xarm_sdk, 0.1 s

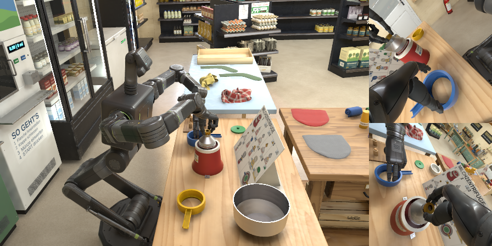R 438 -3 210, -1 0 -100, 57 82 0, 26, tips 15 26 125, 24 67 126, 6 68 125, -10 40 66, -21 39 60. L 336 216 82, -1 0 -100, -17 98 0, 96, tips 15 12 123, 24 -106 124, 6 -106 126, -10 -40 66, -21 -39 59. Base. Camera 678 -1235 922, -24 85 -47, 97 25 -4
right.set_servo_cartesian([438.3, -3.1, 210.1, -179.7, -0.2, 145.1])
right.set_gripper_position(230)
right.move_thumb(15.4, 26.2, 124.8)
right.move_index(24.1, 66.6, 125.7)
right.move_middle(5.8, 67.9, 125.4)
right.move_ring(-9.7, 39.9, 66.3)
right.move_little(-21.4, 39.0, 59.6)
left.set_servo_cartesian([335.5, 216.1, 81.9, 179.9, -0.3, -170.0])
left.set_gripper_position(850)
left.move_thumb(14.6, 12.3, 122.9)
left.move_index(23.6, -105.6, 124.1)
left.move_middle(6.1, -106.3, 125.5)
left.move_ring(-9.8, -40.4, 65.8)
left.move_little(-21.3, -38.9, 59.4)
base.move(0.0, 0.0, 0.0)

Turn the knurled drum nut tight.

right.set_servo_cartesian([438.5, -2.7, 209.8, -179.6, -0.2, 126.5])
right.set_gripper_position(90)
right.move_thumb(16.3, 40.8, 120.8)
right.move_index(22.9, 60.7, 124.0)
right.move_middle(5.8, 60.4, 122.9)
right.move_ring(-9.7, 40.4, 63.9)
right.move_little(-20.9, 39.0, 57.1)
left.set_servo_cartesian([335.7, 216.1, 82.1, 179.9, -0.3, -170.0])
left.move_thumb(14.7, 12.4, 123.1)
left.move_index(23.5, -105.5, 124.9)
left.move_middle(6.0, -106.4, 125.8)
left.move_ring(-9.9, -40.3, 64.9)
left.move_little(-20.7, -39.0, 59.0)
base.move(0.0, -0.1, 0.0)
